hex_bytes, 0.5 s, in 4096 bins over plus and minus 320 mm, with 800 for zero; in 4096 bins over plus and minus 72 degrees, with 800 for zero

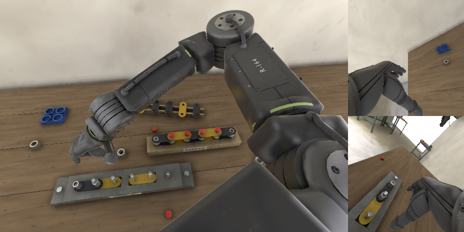R -218 436 192, -1 100 -1, -100 -1 -9, 54, tips 13 -6 104, 12 85 105, 5 36 62, -8 34 55, -18 32 49. L -565 223 62, 0 100 0, 54 0 -84, 81, tips 13 10 103, 18 -89 104, 3 -90 105, -11 -90 102, -24 -88 86. Base. Head -33 51. Camera 525, 0 78 62, 100 0 0

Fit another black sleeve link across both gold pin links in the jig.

5845C27C68017F59585678008008008008008008008008008008008008008008008028007FF800800800000800800800800800800800800800800800800800800800800800800800800
